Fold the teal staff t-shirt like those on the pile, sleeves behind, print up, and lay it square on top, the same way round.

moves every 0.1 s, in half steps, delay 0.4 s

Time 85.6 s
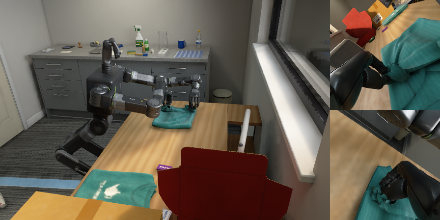C527 R488705686494599484536517592000t512540623i521550626m503549626r488547622l472549609e473666595 L538704670493595470522531593002t515463625i522446627m506447626r487451622l472451609e478675729

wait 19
R498500501502500499500t507531484i497479490m502491495r499503500l499502501 L498498501504500498500t505462480i497523489m499510494r500499500l499498501
R499502503504500498500t505510495i499498498m501506499r498515502l497511502 L499500503505500497500t502484493i499502498m498496498r500492500l497488503
R500502504505502497500t503484501i500521501m500521500r499526502l498523502 L500502504509500496500t500512499i499483500m498485499r499473501l498476502
R500502504505502497500t503474501i500526500m501524500r500524500l501527500 L500502504510500498500t500524500i499478499m499481500r500474499l500475500
R499500507505502497500t502469502i499525499m501518500r501514498 L501500506510500498500t500528500i499480498m500483499r501480499
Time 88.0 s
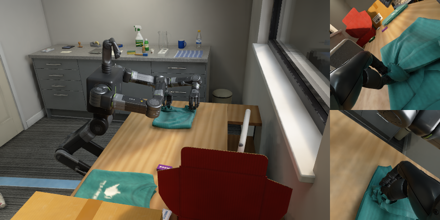C527 R488706687494599484536517592000t512540623i522550626m503550626r488547622l472550609e473666595 L538704670493595471522530593002t515463625i522446627m506446626r487450623l472450609e478675729

R499500507505502497500t500484501i499514499m501513500r501509498 L499498507510500498500t500517500i500487499m500487500r501492498l502492499
R500498509508502498500t500495500i500505499r501506499l501505499 L499498507510500498500t500505500i500495500r501497499l502494499
R500498509508502498500t500501500m500504500l501503499 L500498509510500498500t500499500m500497500
R502498508505504497500 L500498509510500498500
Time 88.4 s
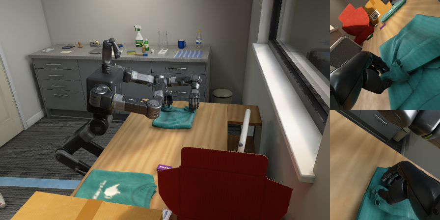C527 R489706688495599487537513592040t515519624i521574626m504573626r487574623l471577611e473667595 L538705671494597476522524594040t515482625i521426626m504427626r487423622l471424610e478674729

R502498510505504497500 L501498511512500497500
R501498513505504497500 L501496511512500497500
R501496513505504497500 L502496514512500497500
R500496515505504497500 L502494514512500497500
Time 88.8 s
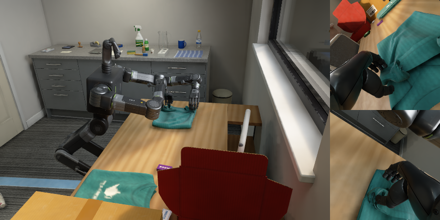C527 R489706690496600492538509592051t515514624i521579625m504580626r488579622l472582609e473668595 L539706673496598483522518596051t515486624i521420626m504421625r488420621l473419610e478673730

R501494517507504497500 L501494517514500496500
R502494519507504497500 L502492519514500496500
R503492516505506497500 L503490521512500497500
R502490514504506498500 L503488516510500498500
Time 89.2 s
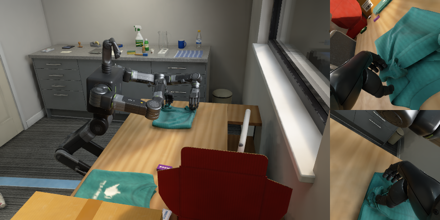C527 R490706693498600495541505591050t515514624i521579625m504579626r488579622l472582609e472669596 L539705676498599490523510597051t515486624i521420626m504421625r488420621l473418609e479671730

R501488511504506498500 L500490515508500498500
R501484506503508497500e500502509 L499486512
R499480503501510497500 L497480508
R498472501501514497500 L498472505
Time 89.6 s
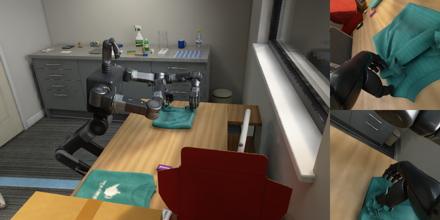C527 R491705697499600499544502590050t515514624i521579625m504579626r488579622l472582609e472669598 L540704681500600498523502597051t515486624i521420626m504421625r488420621l473418609e479669731

R498464501502516499500e507468506 L498466505500498500500e503480507
R497456499500518500500e511448504 L498458505
R497450499500520500500e513432505 L497452503500496500500
R497442499500524500500e511426506 L496446502
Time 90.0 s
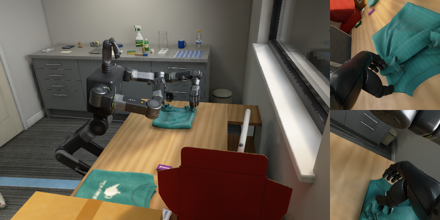C527 R491702698500600500550500587050t515514624i521579625m504579626r488579622l472582609e473669599 L540701683500600500523500597050t515486624i521420626m504421625r488420621l473418609e480667732

R497444499500524500500e509428509 L496448502500496500500
R497458499e503448507 L498462501
R497482499500506500500 L497482499
hold
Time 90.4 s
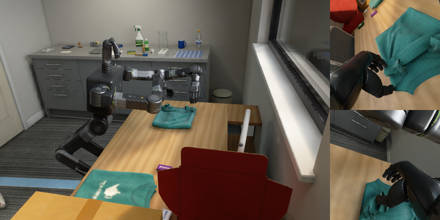C527 R491694698500600500561500579050t515514624i521579625m504579626r488579622l472582609e475658600 L540693684500600500521500598050t515486624i521420626m504421625r488420621l473418609e480663734

hold
hold
B499501496
B497503486
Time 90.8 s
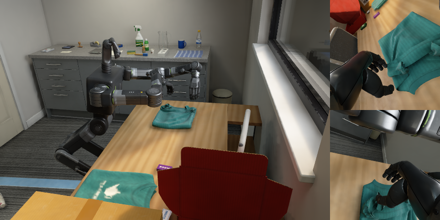C527 R491689698500600500566500575050t515514624i521579625m504579626r488580622l472582609e475651601 L540689684500600500520500598050t515486624i521420626m504421625r488420621l473418609e480661734

B494507470
R497496499 B492511454
B490514441
B488516433
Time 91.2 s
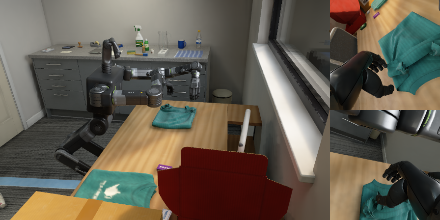C527 R491689697500600500567500574050t515514624i521579625m504579626r488580622l472582609e474651600 L541689682500600500521500598050t515486624i521420626m504421625r488420621l473418609e481661733

B486518427
B486518424
B487517428
B488516434
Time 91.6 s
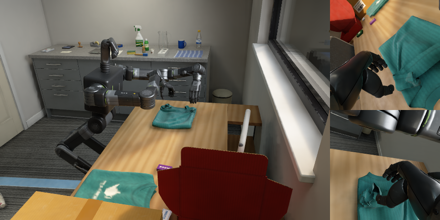C527 R493689688500600500576500565050t515514624i521579625m504579626r488580622l472582609e465651595 L540689667500600500534500594050t515486624i521420626m504421625r488420621l473418609e486661726

B490514443
B493510457
B495506473
B498503489
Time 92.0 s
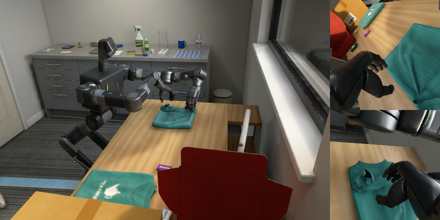C527 R492689671500600500589500546050t515514624i521579625m504579626r488580622l472582609e442651586 L533689639500600500555500584050t515486624i521420626m504421625r488420621l473418609e495661708

hold
hold
hold
hold
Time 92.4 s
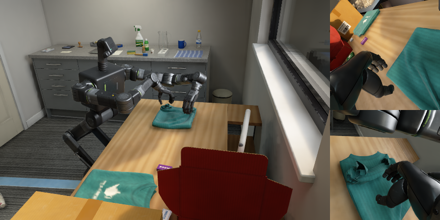C527 R491689664500600500593500538050t515514624i521579625m504579626r488580622l472582609e433651584 L529689630500600500562500579050t515486624i521420626m504421625r488420621l473418609e498661701

Rt500501500m500499499r500499500 Lt500499500i500501499l500499500
R494498496500504500500t500504500i500499500r500497500l500497500 L497498497500498500500t500496500i500502499r500503500l500503500
R490498492500508500500t501515498i499493499m500496499e497484495 L497498495t501485498i500508499m500504500
R486498489500514500500t500503500i500499500m500500501e496474491 L498498490500496500500t500497500i500501500m500501500
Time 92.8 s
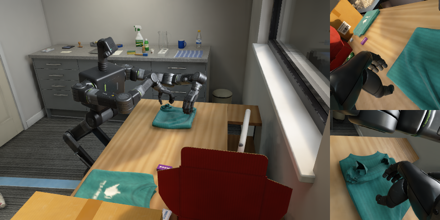C527 R491689664500600500593500538050t515514624i521579625m504579626r488580622l472582609e434651584 L529689630500600500562500579050t515486624i521420626m504421625r488420621l473418609e498661701

R485496487500516500500t500513498i500493500m500496500e496472491 L498496490502494499500t501487498i500507500m500505500
R483498486501518502500t499494501i500501501m500499500e497482493 L497498488502492499500t499506501i500498500m500501500
R482498484501520502500m500499500e497490493 L497498488502492499500
R479498483499522503500e497494495 L496498486499494498500
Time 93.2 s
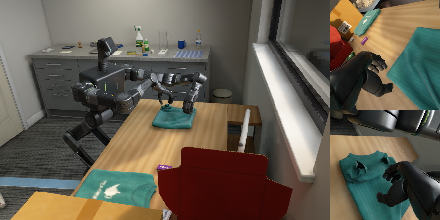C527 R490689663500600500594500533038t516524623i521575624m504577625r488577622l472579609e433649583 L529689629500600500561500580037t516477623i521426625m504423625r488423622l473421609e497661701

R478498481499524503500 L496498486499492498500
R478498481499524503500 L496498486499492498500
R477498480501526502500 L496498486502492499500
R477498478501528502500 L497498484502492499500
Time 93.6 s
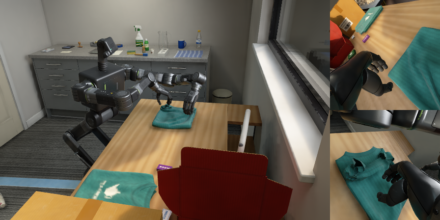C527 R487689661499600501598501521042t515519624i521576625m504576625r488577622l472579609e433646582 L529689627500600501557499583042t515481624i521424625m504424625r488423622l473421609e497661700

R478498477499530503500 L497500484502490499500
R478498477499532503500 L497500484502490499500
R478500477499534503500 L495500485502492499500
R478500475499534503500 L495500485501492497500
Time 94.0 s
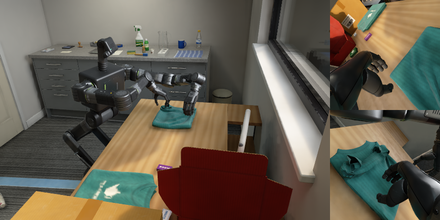C527 R483689657498600501600502504043t515518624i521576625m504576625r488577622l472579609e432645581 L529689624501600501552499585043t514482624i521424625m504424625r488423622l473421609e497661699

R479500474499536503500 L494502487501492497500
R479498474501536502500 L495502489502492499500
R482500475501536502500 L495502489502492499500
R484500474499536503500e501490502 L495502489502492499500
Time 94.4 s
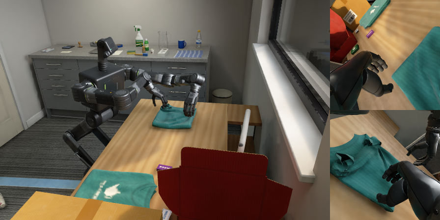C527 R480689653496600501599504485043t515518624i521576625m504576625r488577622l472579609e432644581 L529689622501600502548498588043t514482624i521424625m504424625r488423622l473421609e497661698

R486500475499536503500e501474506 L494502492502494499500
R488500475499538503500e500462504 L494502496502494499500
R490500474501538502500e498458505 L494502496502494499500
R490502474502538504500e498462505 L495504498504494498500
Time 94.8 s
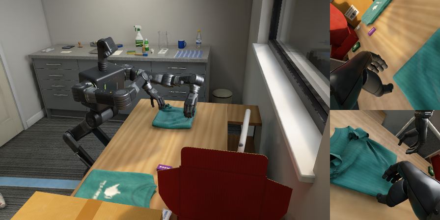C527 R477690648495600503591505460043t515518624i521576625m504576625r488577622l472579609e432643581 L529690619502600503542496591043t514482624i521424625m504424625r488423622l473421609e497662697

R493502475502538504500e497460508 L495504498
R493506475502538504500e498464510 L493506499503496497500
R494508477501538502500e498466510 L493508499
R494510477501538502500e499478507 L493508499504496498500
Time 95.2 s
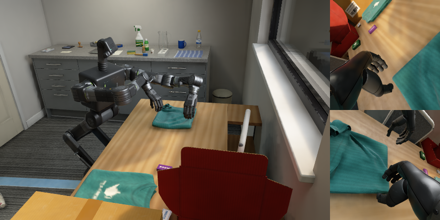C527 R475690643495600505579507439043t515518624i521576625m504576625r488577622l472579609e432636582 L528691619502600505539495592043t514482624i521424625m504424625r488423622l473421609e497662697

R494510477501536502500e500482509 L492508497504496498500
R495510476503536501500e498482505 L492508497504496498500
R494512477503534501500 L492510497
R494514478503534501500 L493510499504498498500
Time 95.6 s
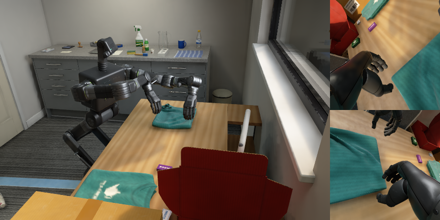C527 R474692639494600507561509421043t515518624i521576625m504576625r488577622l472579609e431630583 L528693619503600507536493593043t514482624i521424625m504424625r488423622l473421609e497663698

R495512480503532501500 L493510499504498498500
R495512480502530499500 L493510499504498498500
R496512482502530499500e501500502 L493510499502498499500
R496512482502528499500e497484503 L493508499502498499500
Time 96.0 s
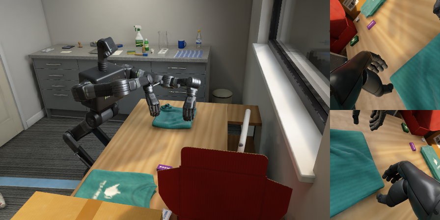C527 R474695635495599510541511409043t515518624i521576625m504576625r488577622l472579609e431628584 L527696618504600509535490593043t514482624i521424625m504424625r488423622l473421609e496664698

R497510484503526501500e498484505 L493508499
R498508486503522501500e501500502 L493506499504500498500
R499510487501520502500 L493508499
R497508488500518500500 L495504498
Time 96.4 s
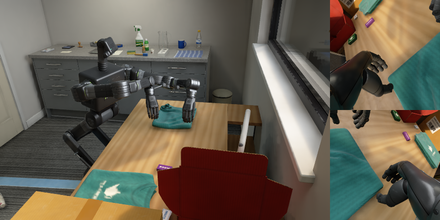C527 R473697631498599512522512403043t515518624i521576625m504576625r488577622l472579609e431629584 L526698618504599511533488594043t514482624i521424625m504424625r488423622l473421609e496665698

R498506490500516500500 L496504500502500499500
R497502495
hold
hold
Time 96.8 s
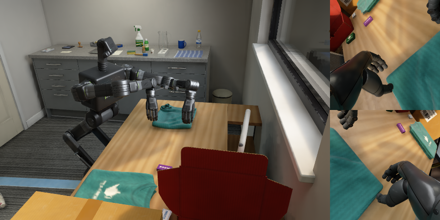C527 R474699629499599513509513401043t515518624i521576625m504576625r488577622l472579609e431629584 L525700618505599512533487593043t514482624i521424625m504424625r488423622l473421609e496666698

R497504499 L498504501
R497512499502500499500 L498510501
R498520501 L501520502
R498524501 L501524502500498500500
R500528500 L502528504
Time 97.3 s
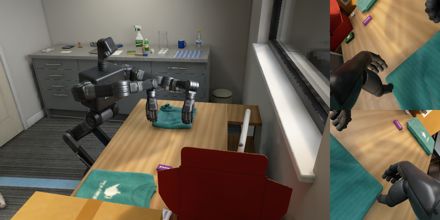C527 R474700628499599513505513401043t515518624i521576625m504576625r488577622l472579609e431630584 L525700618505599513533486593043t514482624i521424625m504424625r488423622l473421609e496666698

R499528498 L502526504
R497524499 L501522502
R497518499e503524497 L500516500
L497510499
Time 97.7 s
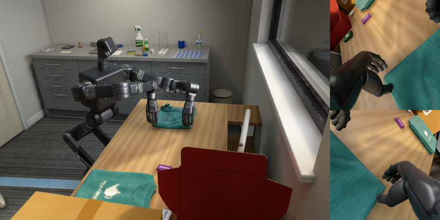C527 R474705628499599514505514401043t515518624i521576625m504576625r488577622l472579609e432632584 L526705619504599513532486594043t514482624i521424625m504424625r488423622l473421609e495668698

hold
hold
hold
hold
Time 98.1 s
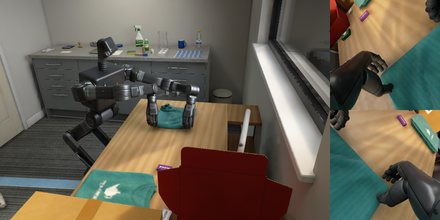C527 R474709628499599514505514401043t515518624i521576625m504576625r488577622l472579609e433636584 L526709619505599513532486594043t514482624i521424625m504424625r488423622l473421609e495670699

hold
R497500499 L498500501
R498504501 L498504501
R498508501 L498506501
R498510501 L497508499
R497510499 L497508499
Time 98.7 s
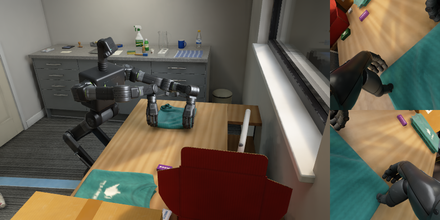C527 R474709628499599514505514401043t515518624i521576625m504576625r488577622l472579609e433636584 L526709619505599513532486594043t514482624i521424625m504424625r488423622l473421609e495670699

R497510499 L497510499
R497510499 L498508501
R497510499e501520497 L496508502
R497510499e500524496 L496508502
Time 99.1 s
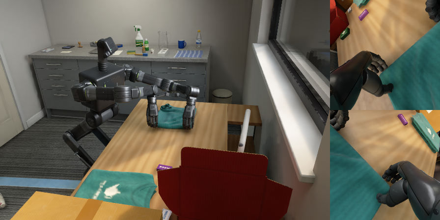C527 R474711628499599514505514401043t515518624i521576625m504576625r488577622l472579609e433637584 L526711619505599513532486594043t514482624i521424625m504424625r488423622l473421609e495671699

R497510499 L497510499t501501500
R498510501 L497510499501502502500
R497498499 L497498499500500500500
L498494501500500500500i500499501
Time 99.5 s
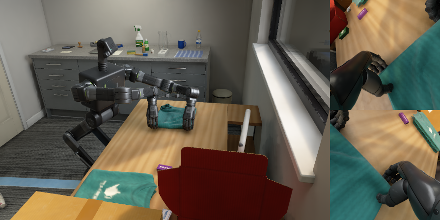C527 R474713628499599514505514401044t515517624i521576625m504576625r488577622l472579609e433639584 L526713619505599513532486594043t514482624i521424625m504424625r488423622l473421609e495672699

Ri500501500
L498498501
hold
hold
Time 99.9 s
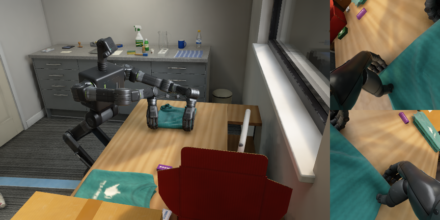C527 R474714628499599514505514401044t515517624i521576625m504576625r488577622l472579609e433641584 L526713619505599513533486593044t515483624i521424625m504424625r488423622l473421609e494672698

hold
R498500501
L497500499
R498502501t500502500 L497502499
hold
Ri500499500 L498502501
R498504501 L498504501t501500500
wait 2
Lt501499501i501500500
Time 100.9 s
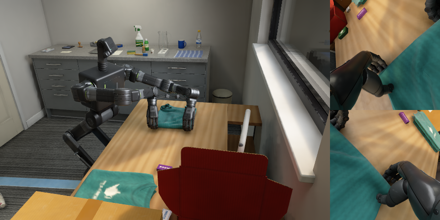C527 R474714628499599514505514401044t515517624i521577625m504576625r488577622l472579609e433641583 L526713619505599513533486594044t515483624i521424626m504424625r488423622l473421609e494672699

R498502501
hold
Ri501499501
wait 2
Lt500500499i500500499
Rt500505500i500494499m500496500r500496500l500496500 Lt500495499i500504499m500503500r500504500l500503500
R497504503i500493499m500495500r500495500l500495500 L497504503t500494499i500505500m500504500r500505500l500504500
R498502505t500505500m500495500r500495500l500495500 L498502505t500495500m500504500r500505500
R496500506t500505500i500496500m500495500r500495500l500495500 L499502507i500503500m500504500r500505500l500504500
R498500505t500505500i500496500m500495500r500495500l500495500 L499502507t500496500i500504500m500504500r500505500l500504500
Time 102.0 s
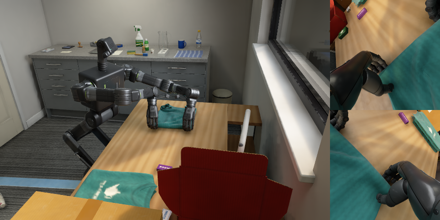C527 R474713628500599514505514401044t515517624i521576626m504576625r488577622l472579609e433641584 L526714619505599513533486594044t515482625i521424625m504424625r488423622l473421609e494672698

R496502506t500505500i500496500m500495500r500495500l500495500 L500502504t500496500i500504500m500504500r500505500l500504500
R498502505t500505500i500496500m500495500r500495500l500495500 L500502504t501496500i500504500m500504500r500505500l500504500
R496502506t500505500i500496500m500495500r500495500l500495500 L501502506t501496500i500504500m500504500r500505500l500505500
R498502505t500505500i500496500m500495500r500495500l500495500 L499504507t500496500i500504500m500504500r500505500l500505500
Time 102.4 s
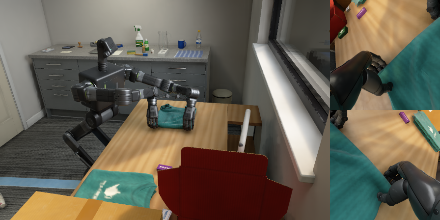C527 R474714629499599514505514401031t515522625i521568625m504568625r488569622l472571609e433641584 L527714620505599513533486594033t514478624i521429625m504430625r488430622l472427609e494673699

R496502506t500506500i500496500m500495500r500495500l500495500 L499504507t500496500i500504500m500504500r500505500l500506500
R498502505t500506500i500495500m500495500r500495500l500495500 L501502506t500496500i500505500m500504500r500505500l500506500
R496502506t500506500i500495500m500495500r500495500l500495500 L501502506t501495500i500505500m500505500r500505500l500506500
R498504505t500507500i500494500m500494500r500495500l501495500 L501504506t501495500i500505500m500505500r500505500l500506500
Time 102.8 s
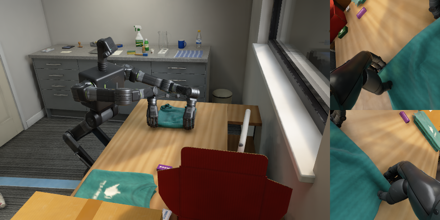C527 R474714630500599514505514401022t515526625i521564625m504562625r488563622l472565609e434641585 L527714621505599513533486593025t515474624i521434625m504435625r488437622l472433610e495673700

R496504506t500508499i500493499m500494499r500495500l501494500 L502504508t501495500i500506500m500505500r500505500l500506500
R496504506t500503499i500492499m500493499r500495500l500495500 Lt500494500i499506500m500506500r500505500l500506500
R498502505i500492499m500493499r500495500l500495500 L501504506t500499499i499508499m500506499r500506500l500506500
Ri499492499m500493499r500495500l500495500 Li500509499m500507499r500506500l501506500
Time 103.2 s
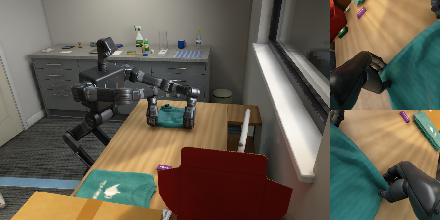C527 R474714631500599514505514401014t515530625i521560626m504558626r488557622l472559609e434641586 L527713622505599513533486593018t515471625i522438626m504439626r488443622l472440610e495673701

Ri499492499m500493499r500495500l500495500 Li500509499m500507499r500506500l501505500
Ri500492498m500494499 L499502503t500498500i500508499
Rt500516496i499492497m500495497 Lt500498500i500508498m500506499
R496504502t502532489i498484493m501492495 Lt500495499i499505498m500503499
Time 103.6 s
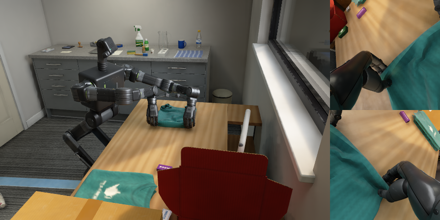C527 R474713632500599514505514401010t516529625i522555626m504553627r488550622l472552609e434641586 L527713623505599513533486593013t515471624i521443626m504444626r487449622l472448610e495673701

Rt505544479i497478489m501488492 Lt502478494i498513495m500506497
R496502500t505544478i499477489 Lt504463486i497519491m501510495
Lt506457480i498523488m501512493
Lt506458480i497523488
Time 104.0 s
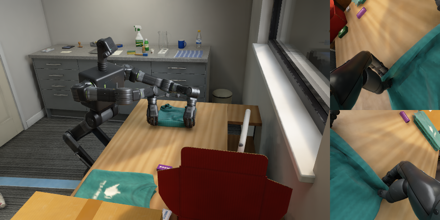C527 R474713632500599514505514401006t515530625i520551626m504551626r488547622l472549609e434641586 L527713623505599513533486594010t515474625i522449626m504449626r487453622l473451610e495673702

R497504499i498477488m496486493 Lm501513493
Rt505543478
Lt506459480m501514493
hold
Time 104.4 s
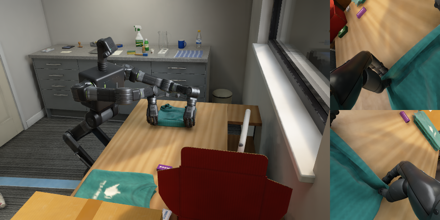C527 R474713632500599514505514401004t516532625i521551626m509551626r488547622l472549609e434641586 L527713623504599513533486594004t515469624i521451625m504449626r487453622l473451610e495673702

Rm498485492
Lt506458479m502515492
hold
R497502499t505543478
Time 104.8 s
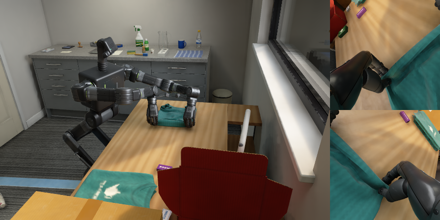C527 R474713632500599514505514401004t516532625i521551626m507551627r488547622l472549609e434641586 L527713623504599513533486594004t515468624i522450625m503449626r487453622l473451610e495673702

R497496499e499506498 L498496501
R497490499e498510496 L498490501
R497482499i497476488e497512495 L498480501
R496474502e498506496 L498474501
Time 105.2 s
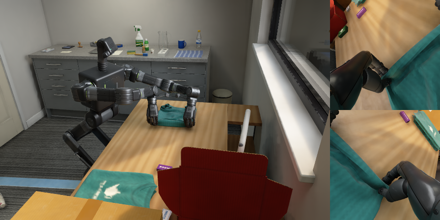C527 R474713632500599514505514401004t516532625i521551626m506551627r488547622l472549609e434641586 L527713623504599513533486594003t515468624i522450626m505449626r487453622l473451610e495673702

R496468502i497476488e499496498 L499466503
R497464503 L499464503
R499464503t505543478 L499462503
R499464503 L498462501
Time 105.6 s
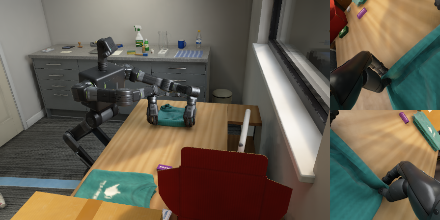C527 R474711632499599514505514401004t516532625i522551626m506551627r488547622l472549609e434643585 L527711623504599513533486593003t515468624i522450625m505449626r487453622l473451610e495671702

R498466501 L498466501
R496470502 L498470501
R496474502 L498474501
R498480501 L498478501
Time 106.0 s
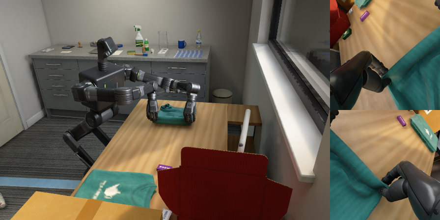C527 R474705633499599514505514401004t516532625i522551626m506551627r488547622l472549609e434641585 L528705624505599513533486594003t515468624i522450625m505449626r487453622l473451610e496670702

R497488499
hold
hold
R497498499
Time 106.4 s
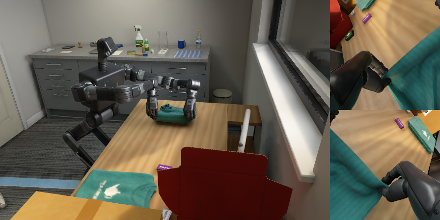C527 R474699633499599514505514401004t516532625i522551626m506551627r488547622l472549609e434637586 L528700624505599513533486594003t515468624i522450625m505449626r487453622l473451610e496667702

L497496499
R497494499 L497492499
R497482499499500498500e496484502 L497480499e493490490
R496468500e492466506 L497466499e487478486
R496454500e486448509 L496452500e481464482
R494446501e484442509 L494444501e479454483
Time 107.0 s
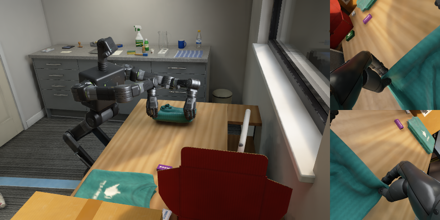C527 R474699633499599514505514401004t516532625i522551626m506551627r488547622l472549609e434637586 L528699624504599513533486594003t515468624i522450625m505449626r487453622l473451610e496667702

R497440499e484440509 L496438502e480448481
R498446501e486444509 L497444499e481446482
R497452499e486448509 L499452498e482448484
R497454499e488450508 L499454498e483448486
